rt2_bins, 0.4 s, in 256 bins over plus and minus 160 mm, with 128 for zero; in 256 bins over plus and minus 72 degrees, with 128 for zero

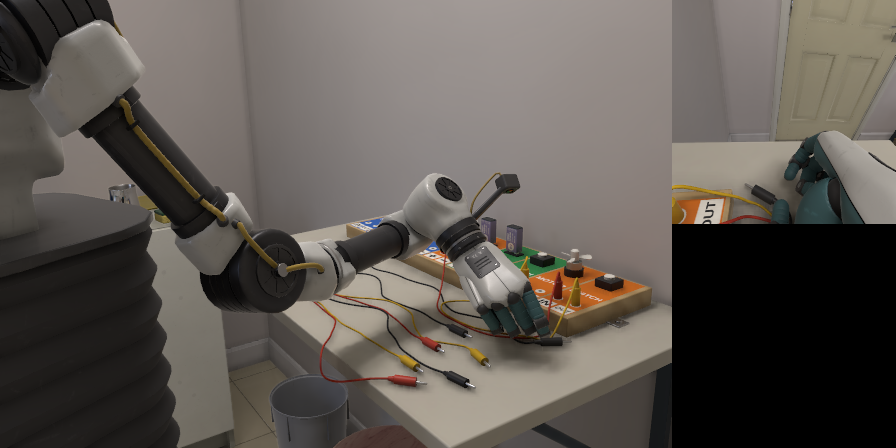R 451 -511 886, 30 -39 -87, -73 -68 5, 11, tips 17 28 106, 18 66 108, 6 44 74, -10 41 66, -21 40 59. Base. Camera -292 -756 1261, 76 59 -28, 60 -80 -5

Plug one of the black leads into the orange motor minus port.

0 128 129 128 129 127 125 224 128 128 128 128 128 128 128 128 128 128 128 128 128 128 128 128 128 128
